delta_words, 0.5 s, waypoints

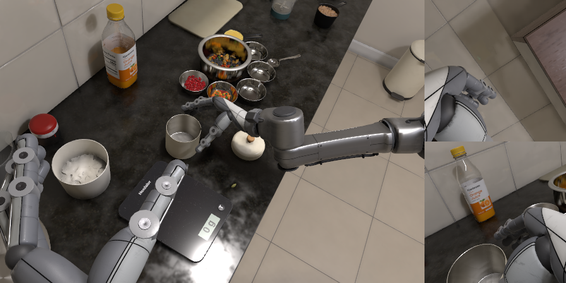R 41 652 494, -77 61 -20, -26 0 97, 104, tips 9 -10 133, 25 112 135, 7 112 135, -11 113 131. L -58 245 141, 7 -3 100, 100 -5 -7, 104, tips 9 10 133, 25 -112 135, 7 -113 135, -11 -113 131. Camera 726, 11 81 57, 99 -14 0

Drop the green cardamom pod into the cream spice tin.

R right 20 up 58 away 6 tipaway 0t500501500i500500501m500500500r500501500 L right 0 tipaway 0
